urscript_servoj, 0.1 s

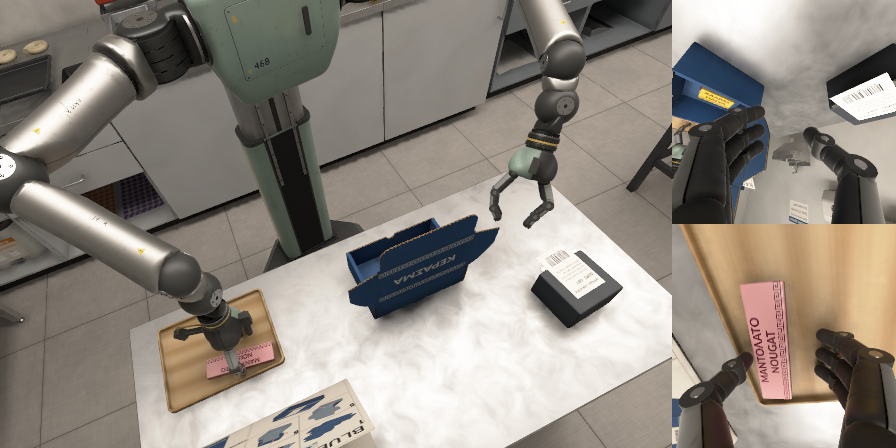R joints 90 61 -122 102 -56 -11 -34, 480 -385 27, 9 -4 -99, -95 29 -10, 71, tips 0 -45 145, 23 44 146, 0 44 146, -23 43 146. L joints 86 62 -101 95 -41 14 -22, 610 253 157, 31 -54 -78, 85 53 -3, 44, tips 0 32 145, 23 -30 147, 0 -30 147, -23 -30 146. Torso joints 834. Base. Camera 896 -281 867, -56 24 -80, 52 85 -11
servoj([1.5748, 1.0625, -2.1248, 1.7787, -0.9787, -0.1962, -0.5946]) # right
rq_move(111) # right
set_thumb([0.000, -0.045, 0.145]) # right
set_index([0.023, 0.044, 0.146]) # right
set_middle([0.000, 0.044, 0.146]) # right
set_ring([-0.023, 0.043, 0.146]) # right
servoj([1.4939, 1.0857, -1.7677, 1.6595, -0.7069, 0.2457, -0.3788]) # left
rq_move(166) # left
set_thumb([0.000, 0.032, 0.145]) # left
set_index([0.023, -0.030, 0.147]) # left
set_middle([0.000, -0.030, 0.147]) # left
set_ring([-0.023, -0.030, 0.146]) # left
set_torso([0.834])
set_base([0.000, 0.000, 0.0000])

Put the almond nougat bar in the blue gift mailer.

servoj([1.5659, 1.0396, -2.1223, 1.7375, -0.9875, -0.1571, -0.6042]) # right
rq_move(144) # right
set_thumb([0.000, -0.031, 0.144]) # right
set_index([0.023, 0.036, 0.146]) # right
set_middle([0.000, 0.036, 0.146]) # right
set_ring([-0.023, 0.035, 0.146]) # right
servoj([1.4955, 1.0847, -1.7671, 1.6586, -0.7089, 0.2462, -0.3776]) # left
rq_move(165) # left
set_thumb([0.000, 0.031, 0.145]) # left
set_index([0.023, -0.029, 0.147]) # left
set_middle([0.000, -0.029, 0.147]) # left
set_ring([-0.023, -0.031, 0.146]) # left
set_base([0.000, 0.000, 0.0004])
